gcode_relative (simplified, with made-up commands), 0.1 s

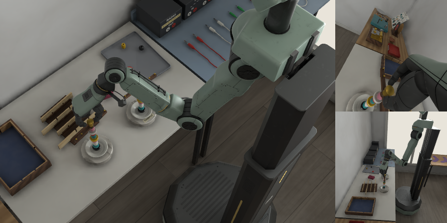R 453 363 254, -1 0 -100, 40 92 -1, 16, tips 18 32 149, 22 80 150, 8 53 85, -13 50 75. Base. Camera -325 785 1726, 35 -38 -85, -71 -70 2

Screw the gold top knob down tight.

G91 G1 X0.0 Y0.0 Z0.0 A0.0 B0.0 C0.0 S7.3
M100 (thumb) -4.6 4.2 0.1
M100 (index) 5.5 -4.7 0.2
